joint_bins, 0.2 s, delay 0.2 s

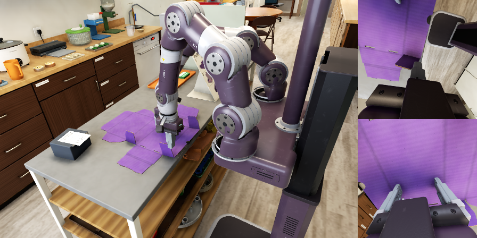R joints -23 45 26 81 0 29 -67, 458 -17 15, 0 0 -100, 100 0 0, 88. L joints -13 16 33 117 0 15 -75, 333 127 76, -1 0 -100, -100 -3 1, 0. Torso joints 760. Base. Camera -114 739 673, 47 -71 -53, -85 -53 -5

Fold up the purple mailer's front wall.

128 128 128 128 128 128 128 238 131 137 122 114 128 138 125 1 128 128 128 128
